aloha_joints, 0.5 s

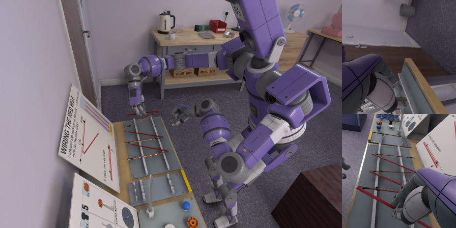R joints 96 46 -65 72 103 -81 -40, 536 -218 80, -33 -1 -94, 40 91 -14, 0, tips 15 38 124, 24 52 125, 6 53 125, -10 42 56. L joints 76 19 -84 126 5 -71 -5, 403 -120 67, 72 1 -69, -1 100 0, 5, tips 15 -33 124, 15 -61 126, 6 -44 74, -10 -40 66. Torso joints 385. Base. Camera 671 625 710, -26 -76 -60, -96 28 7
[1.325, 0.327, -1.460, 2.204, 0.096, -1.243, -0.092, 0.05, 0.015, -0.033, 0.124, 0.015, -0.061, 0.126, 0.006, -0.044, 0.074, -0.010, -0.040, 0.066, 1.668, 0.808, -1.136, 1.257, 1.805, -1.409, -0.690, 0.00, 0.015, 0.038, 0.124, 0.024, 0.052, 0.125, 0.006, 0.053, 0.125, -0.010, 0.042, 0.056, 0.385, 0.000, 0.000, 0.000]

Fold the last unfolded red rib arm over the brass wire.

[1.325, 0.326, -1.460, 2.203, 0.096, -1.243, -0.092, 0.05, 0.015, -0.033, 0.124, 0.015, -0.060, 0.126, 0.006, -0.044, 0.074, -0.010, -0.040, 0.065, 1.505, 0.960, -1.087, 1.540, 1.679, -1.065, -0.739, 0.00, 0.017, 0.050, 0.120, 0.022, 0.046, 0.123, 0.006, 0.048, 0.122, -0.010, 0.042, 0.056, 0.385, 0.000, 0.000, 0.000]
